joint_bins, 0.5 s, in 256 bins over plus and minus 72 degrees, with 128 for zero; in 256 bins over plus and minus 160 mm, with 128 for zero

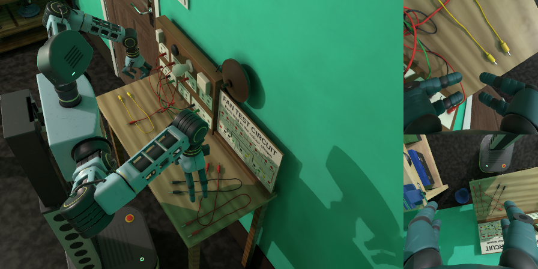R joints 23 126 4 117 -46 98 114, 315 -354 436, 0 0 -100, 0 100 0, 112, tips 19 -66 131, 19 66 131, -19 66 131, -19 -66 131. L joints 22 102 -48 112 94 -58 -19, 354 457 112, 5 -5 -100, -85 52 -7, 24, tips 19 20 109, 19 -20 109, -19 -20 109, -19 20 109. Torso joints 744. Base. Camera 103 -936 1382, 24 59 -77, 93 -36 2

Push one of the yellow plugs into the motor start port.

128 128 128 128 128 128 128 255 128 128 128 128 128 128 128 128 128 128 128 128 118 117 119 131 108 141 194 55 128 128 128 128 128 128 128 128 128 128 128 128 128 128 128 128
